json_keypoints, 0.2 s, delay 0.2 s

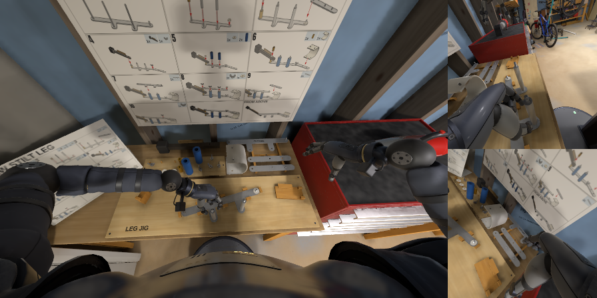R 384 -359 249, -1 9 -100, 91 42 3, 96, tips 15 -12 123, 21 106 124, 4 106 125, -13 107 122, -28 104 102. L 289 37 84, -37 -13 -92, -30 95 -2, 23, tips 16 -20 124, 15 -73 125, 7 -43 74, -10 -40 65, -21 -39 59. Base. Camera 123 -3 722, 59 -3 -80, -4 -100 0
{"right": {"points": [385.5, -370.5, 368.8, 331.8, -383.8, 247.5, 437.0, -335.0, 251.1], "thumb": [15.0, -12.1, 123.1], "index": [21.1, 105.7, 124.2], "middle": [4.0, 106.4, 125.3], "ring": [-12.5, 106.7, 121.6], "little": [-28.2, 104.4, 102.2]}, "left": {"points": [333.6, 53.1, 193.9, 282.2, 57.4, 83.5, 295.1, 16.7, 84.2], "thumb": [15.6, -20.4, 124.4], "index": [15.4, -73.2, 125.4], "middle": [6.7, -43.2, 73.8], "ring": [-10.0, -40.3, 65.0], "little": [-21.3, -38.7, 59.3]}, "base": [0.0, 0.0, 0.000]}

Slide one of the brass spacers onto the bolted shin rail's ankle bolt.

{"right": {"points": [385.6, -370.2, 368.8, 331.9, -383.6, 247.6, 437.1, -334.8, 251.1], "thumb": [14.9, -12.0, 123.1], "index": [21.1, 105.6, 124.2], "middle": [3.9, 106.3, 125.3], "ring": [-12.6, 106.7, 121.6], "little": [-28.2, 104.3, 102.2]}, "left": {"points": [419.2, 84.5, 224.4, 366.8, 82.0, 114.4, 384.5, 42.8, 115.3], "thumb": [15.7, -19.8, 124.3], "index": [16.1, -72.8, 125.3], "middle": [6.7, -43.3, 73.3], "ring": [-10.1, -40.3, 65.2], "little": [-21.2, -38.7, 59.9]}}
